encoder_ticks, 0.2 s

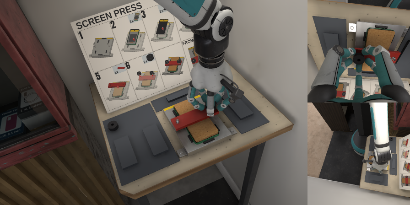R joints -19 63 75 0 42 -112, 659 207 62, 0 0 -100, -66 76 0, 36, tips 0 -26 147, 25 -8 147, 15 21 147, -15 21 146, -25 -8 147. Torso joints 858. Camera 423 -204 575, 13 69 -71, 92 -35 -17
1834,2764,2904,2052,2521,770,36,0,-26,147,25,-8,147,15,21,147,-15,21,146,-25,-8,147,858

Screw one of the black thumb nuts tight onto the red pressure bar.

1831,2763,2907,2044,2519,471,35,0,-26,146,24,-8,147,15,21,146,-15,21,146,-24,-8,147,858
